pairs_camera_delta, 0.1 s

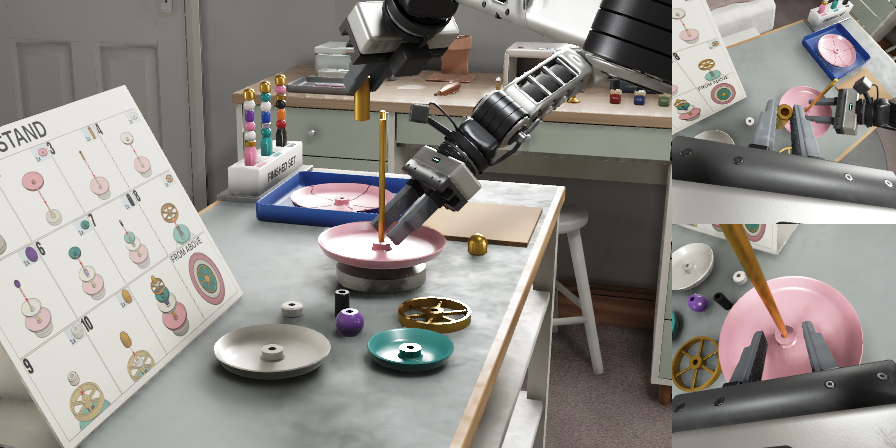R 71 6 1383, -71 70 -8, -37 -27 89, 42. L 31 -162 1177, -37 42 83, 87 -15 47, 17. Base. Camera 484, 0 -96 -30

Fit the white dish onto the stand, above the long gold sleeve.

R: position x=+19 y=-35 z=+9 rotation rx=+0.0 ry=+0.0 rz=-0.1 | L: position x=+11 y=-20 z=+49 rotation rx=+0.1 ry=-0.1 rz=+0.1 grip=-9 | base forward=+0 left=+0 turn_left=+0.0
